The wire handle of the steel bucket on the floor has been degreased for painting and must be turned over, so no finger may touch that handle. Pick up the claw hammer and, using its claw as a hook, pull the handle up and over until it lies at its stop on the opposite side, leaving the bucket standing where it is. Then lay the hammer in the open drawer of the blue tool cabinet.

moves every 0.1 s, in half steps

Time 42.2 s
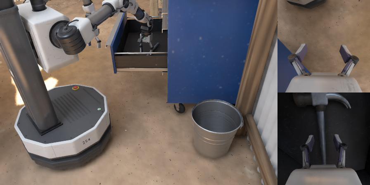C537 R499704629495600500410496544060e465601578 L404702658494597477424511564096e390573662

R455382498485500530500
R444382501483498536500
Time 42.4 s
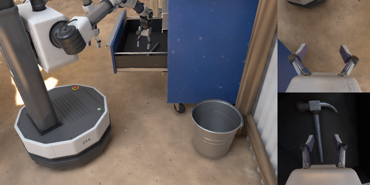C537 R495692629487599495411490544060e464595578 L404702658494597477424511564096e390573662

R440384499483498539500
R440386499483498539500
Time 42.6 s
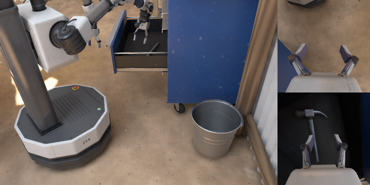C537 R490681629475596490412482545060e463592578 L404702658494597477424511564096e390573662

R452402497488500533500
R466422496491500525500
